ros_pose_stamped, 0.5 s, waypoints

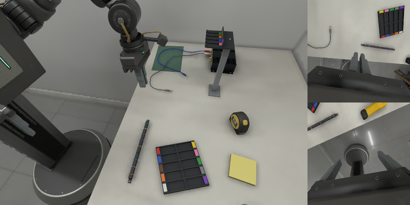R 433 -147 255, 0 0 -100, 0 -100 0, 110. L 568 209 172, 16 -10 -98, 9 -99 12, 7. Camera 775 -141 558, -28 56 -78, 92 37 -6
right_pose: {position: {x: 0.4330, y: -0.1466, z: 0.2551}, orientation: {x: 1.000, y: 0.000, z: 0.000, w: 0.000}}
right_gripper: {position: 0.1100}
left_pose: {position: {x: 0.5682, y: 0.2092, z: 0.1720}, orientation: {x: 0.994, y: 0.048, z: 0.080, w: 0.056}}
left_gripper: {position: 0.0074}

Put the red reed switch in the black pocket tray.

right_pose: {position: {x: 0.4331, y: -0.1469, z: 0.2550}, orientation: {x: 1.000, y: 0.000, z: 0.000, w: 0.000}}
left_pose: {position: {x: 0.6168, y: 0.1151, z: 0.0541}, orientation: {x: 0.978, y: 0.091, z: 0.153, w: 0.109}}
left_gripper: {position: 0.0088}
